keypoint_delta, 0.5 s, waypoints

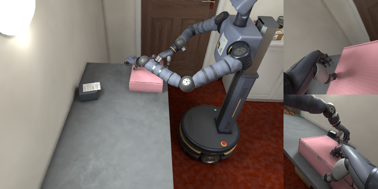R 158 994 1294, -21 91 -37, -91 -32 -27, 75, tips 15 2 125, 21 92 126, 5 92 125, -13 93 121, -27 94 108. L -60 974 1279, -20 94 28, 54 35 -77, 30, tips 15 -24 125, 21 -70 125, 4 -69 125, -12 -70 122, -28 -72 110. Base. Camera 1879, 1 70 71, 100 -1 0

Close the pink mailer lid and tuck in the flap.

R499504499498498501505503503t500500500i500501500m499498500r500499500l500500500 L501508500505502494497497506t501508500i500500500m500500500r500500500l500500500 B500500500
